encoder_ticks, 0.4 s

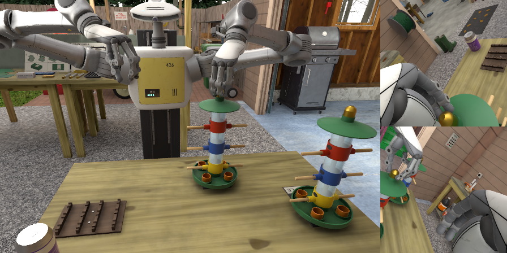R joints 100 85 -67 136 91 -48 40, 526 -128 382, 18 19 -96, 67 69 26, 38, tips 14 24 134, 26 78 135, 7 78 136, -11 43 71. L joints 83 72 -47 132 90 -76 45, 536 145 330, 0 0 -100, -79 61 0, 20, tips 15 -31 134, 26 -67 136, 7 -67 136, -11 -44 71. Torso joints 573. Base. Camera 1180 -81 513, -89 19 -41, 20 98 1
3188,3015,1290,3599,3084,1499,2508,38,14,24,134,26,78,135,7,78,136,-11,43,71,2998,2871,1510,3550,3077,1181,2565,20,15,-31,134,26,-67,136,7,-67,136,-11,-44,71,573,0,0,2048

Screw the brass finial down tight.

3188,3015,1290,3600,3084,1499,2508,38,14,24,134,25,78,135,7,78,136,-11,43,71,2967,2863,1553,3490,3200,1218,2302,0,20,-71,116,23,-48,128,6,-50,127,-11,-44,67,573,0,0,2048
